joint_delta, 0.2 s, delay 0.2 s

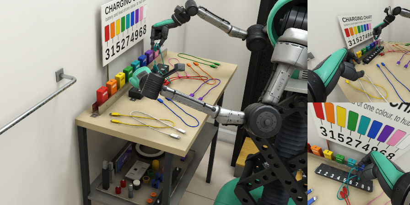R joints 37 12 -26 94 20 -72 38, 598 -50 165, 9 36 -93, 100 -4 8, 0, tips 10 37 124, 16 57 127, 7 45 63, -10 43 56, -22 42 51. L joints 7 29 22 96 90 -82 -36, 458 303 163, 7 -61 -79, -79 45 -42, 14, tips 15 -26 125, 15 -67 125, 6 -44 75, -10 -40 66, -22 -39 59. Torso joints 309. Base. Camera 1 1328 744, 34 -80 -50, -91 -42 4

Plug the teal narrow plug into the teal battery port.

R621500432282655685489500t511529487i505470485m500500500r500500500l500500500 L500500500500500500500501t500501499i500500500m500500500r500499500l500500500 B500500500
